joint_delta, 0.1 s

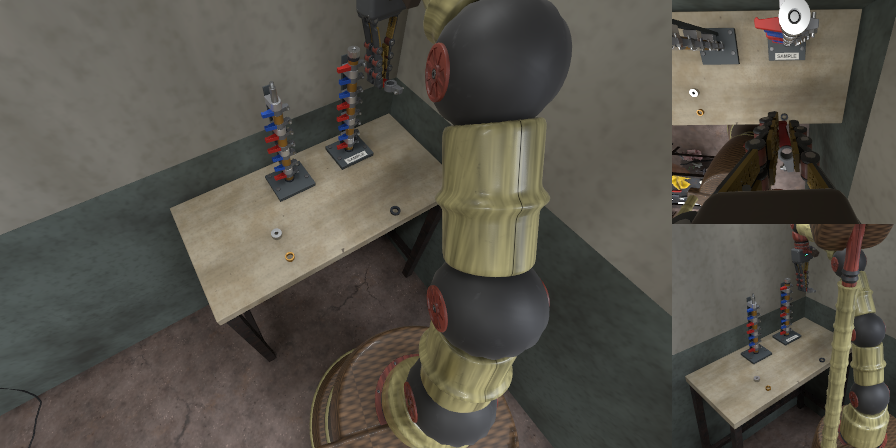R joints 6 20 12 62 -3 93 -25, 644 -79 1069, -12 -4 -99, 32 -95 0, 13. Torso joints 22. Base. Camera 44 173 1498, 51 -13 -85, -25 -97 0

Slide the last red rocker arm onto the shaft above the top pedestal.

R453442510551493483348494 B500500500
